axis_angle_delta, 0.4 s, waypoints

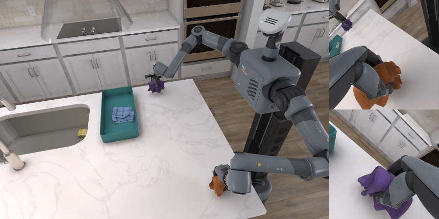R 571 -403 63, 1 0 -100, 8 -100 0, 23, tips 17 25 123, 25 65 125, 6 66 125, -14 60 121. L 405 397 61, 0 0 -100, 5 100 0, 26, tips 17 -23 124, 25 -66 125, 6 -66 124, -14 -61 121. Base. Camera 714 810 899, -12 -74 -66, -98 20 -5

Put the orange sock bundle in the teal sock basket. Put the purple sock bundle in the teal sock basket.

right position: 2.6 0.3 3.9; rotation: -0.11 -0.05 0.99 13.0; gripper: 2.1; thumb: -0.1 0.2 0.0; index: 0.0 -0.2 0.0; middle: 0.0 0.0 0.0; ring: 0.0 0.0 0.0
left position: 4.1 -4.8 3.6; rotation: -0.13 -0.06 0.99 10.9; gripper: 2.3; thumb: 0.0 -0.2 0.0; index: 0.0 0.2 0.0; middle: 0.0 0.1 0.0; ring: 0.0 0.1 -0.1
